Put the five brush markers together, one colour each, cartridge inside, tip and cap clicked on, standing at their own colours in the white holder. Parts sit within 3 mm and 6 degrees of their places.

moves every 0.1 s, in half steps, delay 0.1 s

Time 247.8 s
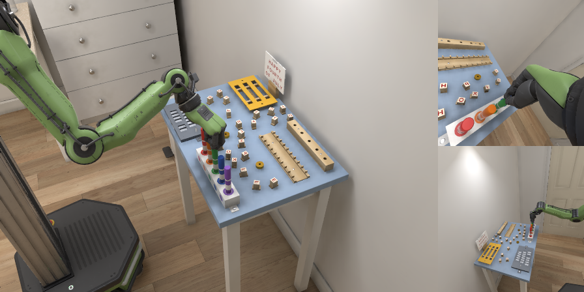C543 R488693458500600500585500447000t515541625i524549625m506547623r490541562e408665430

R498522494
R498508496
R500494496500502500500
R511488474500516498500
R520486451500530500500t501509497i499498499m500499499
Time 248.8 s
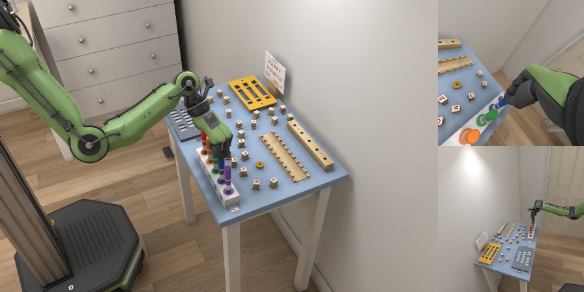C543 R493692447500600500570500429000t515542624i523549625m506548624r490542558e412661428

R496528494500500504500i499495498
R496528494t501505498i500500499m500499500r500501498
Rt502508497i500499499m500499499r500500499
Rt502512496i500499499m500498499r500499501
Rt502515495i499498499m500497499r500499501
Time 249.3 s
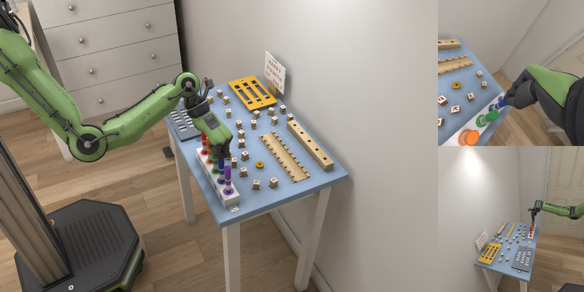C543 R493693447501600500570500429000t514540624i522545624m506547623r490543556e412661428

hold
R496528494t502513495i499499499m500497499r500501499
R496530494
Rt503514495i500498499
Rt503516495
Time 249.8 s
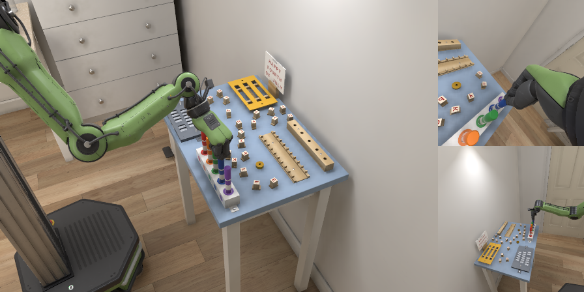C543 R493693447501600500570500429000t514540624i522545624m506547623r490543556e412661428

hold
Ri499498499m500496499
Rt502511496m500497499
Rt501508497i500499500m500499500r500499502
R496526494t501505499i501503501m500502501r500498504
R496510498t502509497i500502500m500501500r500498504
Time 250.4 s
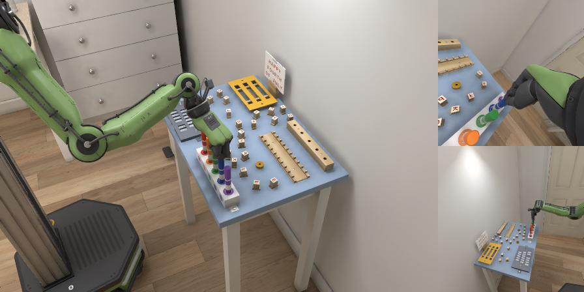C543 R493693447501600500570500429000t514540624i523545624m506547624r490543557e412661428

R500496498500502502500
R511490476500514500500t502510497m500499500
R520486453500528500500t502514495i499497498m499496498r500501499
R520492447500532500500i499495498m499494498r500501498
R516504457500526500500t502512496i500498499m500497498r500501498
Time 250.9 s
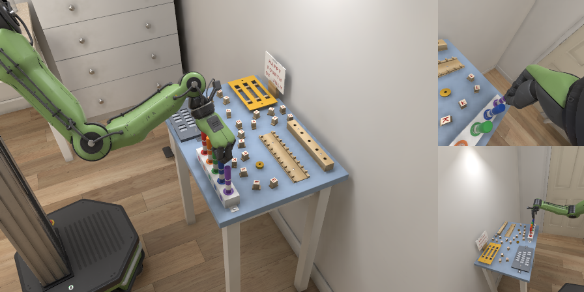C543 R495691441500600500560500420000t514541624i523547625m506548624r490542560e414659428

R507516474t502512496i499498499m500497498r500500498
R502520488t502510497i499499499m500498499
R496522494500500502500
R494528492t502512496i500498499m500497499
R496530494t502512496i500499499m500498499
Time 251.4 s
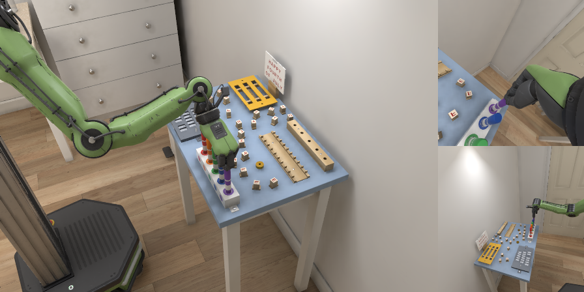C543 R497692437500600500553500415000t514540625i522546624m506548624r490542557e417657427

Rt502510497
Rt502509497i500501500m500499500r500500501
R496528494r500500502
R496524494
R496510498t502511497
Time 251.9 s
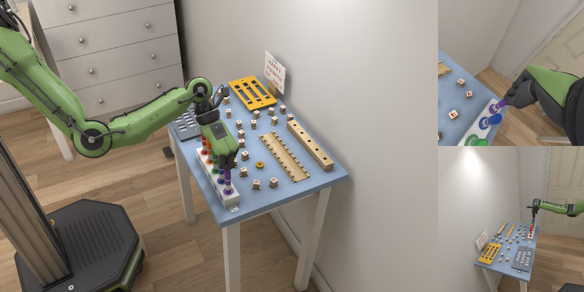C543 R497693437501600500553500415000t514540625i523546624m506547624r490542559e417657427

R496496508500496502500
R487490535498478502500t502510497r500500499
R473486567498460502500t501508497m500499499r499500500
R462488587500450502500t501507498r500500501
R462494591500450502500t501508497r500499502
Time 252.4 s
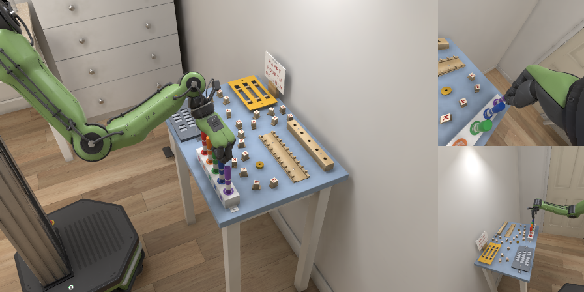C543 R493691445499600499568500426000t514541625i523547625m506549624r490542559e414659428

R464502589502450502500t502510497m499497499r500500501
R468504587502452500500r500500499
R471506577502458498500i499499499
R476508559502466498500t501507498i500500499m500499500r500501498
R487516533502480498500t501503499i501502500m501501500r501500500
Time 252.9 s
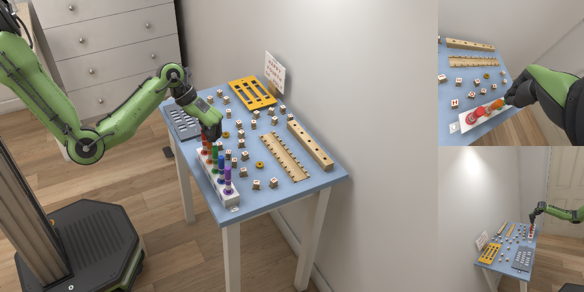C543 R484691465499600500592500460000t514541625i523547625m506549625r490542559e407666432

R496522512502492500500t501502499m500501500r500499502
R500526500i501503501r500499504
R498532496500502506500t501507498i500501500m500499500
R498532494t502514495i499498499m500496499r500500501
Rt502515495r500500497
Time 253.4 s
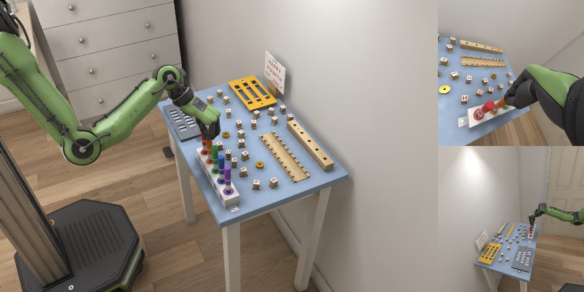C543 R483693468500600501594500465000t514540625i523546624m506548624r490541562e404668434

Rt503516494i499496498m500494498
Rt502510497i500498500m500497500
R498528492
R498512496498500502500t502510497m500498500
R496498502498496500500r500500501
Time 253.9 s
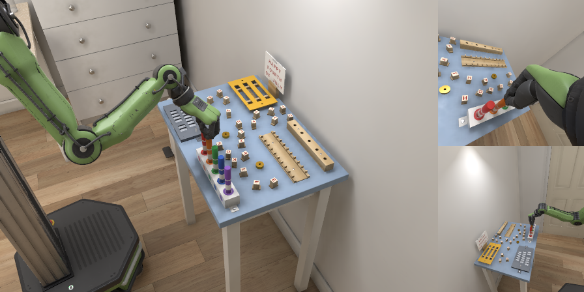C543 R483693469500600500594500465000t514539625i523545624m506546624r490541559e404668434

R489490526500486500500t501507498i500502501m500502500r500500502
R480488547500476500500r500500503
R478492553500474500500t501507498m499500499
R482504543500478500500t501508497i499497498m499498498r500500501
R491516524500486500500t501510496m500497498r500500499
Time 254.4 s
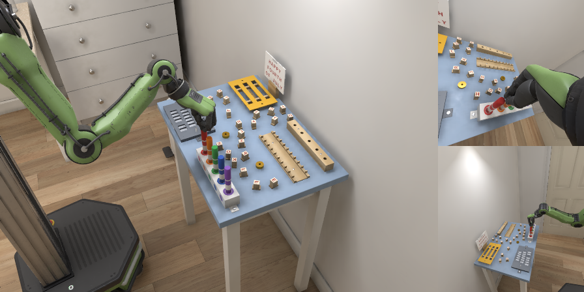C543 R480691477500600500598500481000t515542624i524549625m506549625r490541562e402670437

R496524508500494502500t501512496i498495498m500495498r500501497
R500526498t502513495i498494498m500493498
R498534494500502506500t501508498i499495499m499495499r500501497
R498534492t501507498m499497499r500500499
Rr500500501
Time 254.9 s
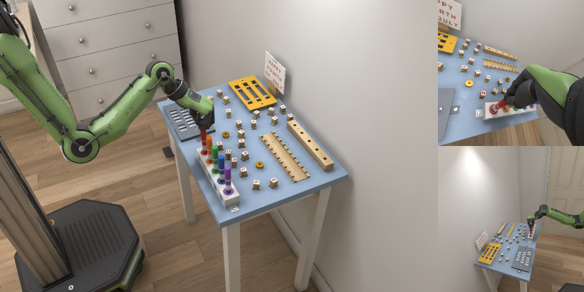C543 R479693479501600501599499485000t514541625i523547624m506547624r490542559e400671439

Ri500499500
Rr500499501
hold
hold
hold
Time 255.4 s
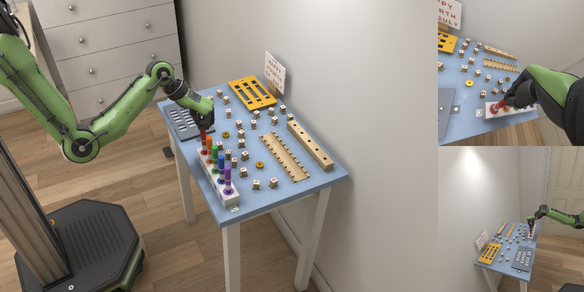C543 R479693479500600501599500485000t514539625i523545624m506547624r490541560e401672439

Rt502510497r500500501
hold
R500530490
R500514494498500502500t501502499i502507502m501506502r500500501
R500494496498500500500t501487500i502521504m501515502r500499503
R498476496498500498500t501476500i502531502m501533503r500499505
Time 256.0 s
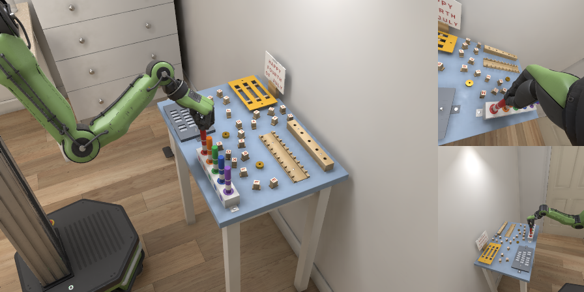C543 R479693479500600500599500485000t514540625i523546624m506548624r490541561e401672439

R492458496498500496500t501475500i500531500m500527501
R480446491496500494500m500518499
R471440487494498494500
R465440485494498494500
R463442486494498494500
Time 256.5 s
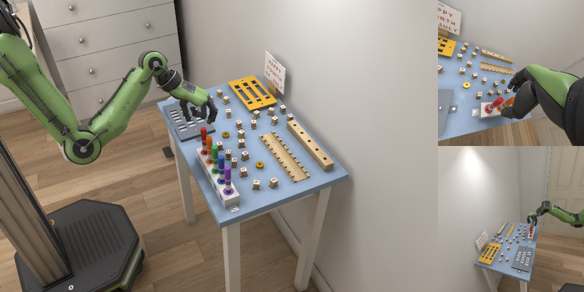C543 R475682477504600498599496486051t515514625i524580626m507580625r490540566e402670437

R465450487496498494500
R466458489496498494500
R478474493
hold
R500500500
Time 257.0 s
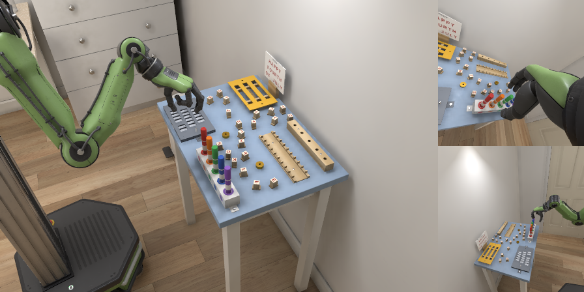C543 R467671474509599495599490488053t515513625i524580625m507581625r490540566e402669432

hold
hold
hold
hold
R500502502
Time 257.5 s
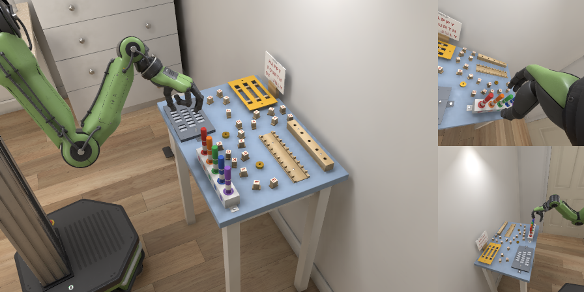C543 R467670474509599495599490488053t515513625i524580625m507581625r490540566e402669432

hold
hold
hold
hold
hold
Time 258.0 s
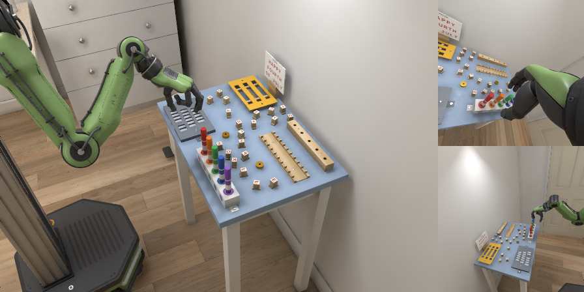C543 R467671474509599495599491488053t515513625i524580625m507581625r490540566e402669432

hold
hold
hold
hold
hold
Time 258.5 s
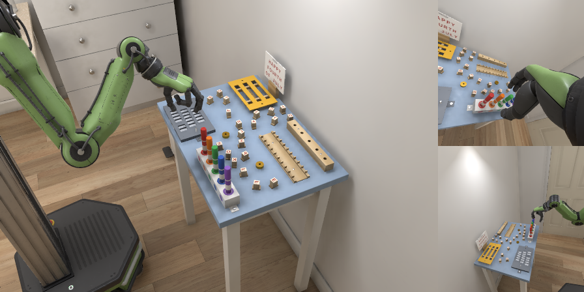C543 R467671474509599495599491488053t515513625i524580625m507581625r490540566e402669432

done
